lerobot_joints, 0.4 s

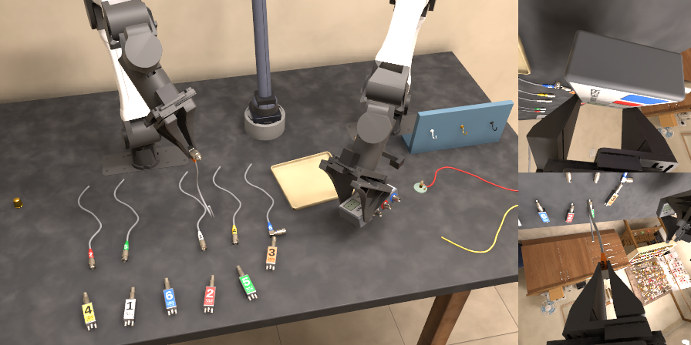R joints 11 -30 110 54 73 -3, 305 -203 237, 61 42 -67, -43 89 17, 10. L joints 31 -4 124 22 81 -35, 373 108 80, 43 -45 -78, 87 42 25, 60. Camera 1065 -229 939, -69 14 -71, 20 98 0
{"right_j1.pos": 11.1, "right_j2.pos": -30.0, "right_j3.pos": 110.4, "right_j4.pos": 53.8, "right_j5.pos": 72.7, "right_j6.pos": -2.9, "right_grip.pos": 13, "left_j1.pos": 31.2, "left_j2.pos": -3.7, "left_j3.pos": 123.8, "left_j4.pos": 22.2, "left_j5.pos": 81.0, "left_j6.pos": -34.7, "left_grip.pos": 79}

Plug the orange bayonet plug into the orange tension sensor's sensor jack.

{"right_j1.pos": 4.6, "right_j2.pos": -30.3, "right_j3.pos": 108.9, "right_j4.pos": 55.6, "right_j5.pos": 71.8, "right_j6.pos": -2.3, "right_grip.pos": 0, "left_j1.pos": 27.8, "left_j2.pos": 3.1, "left_j3.pos": 133.0, "left_j4.pos": 4.4, "left_j5.pos": 75.0, "left_j6.pos": -20.8, "left_grip.pos": 66}
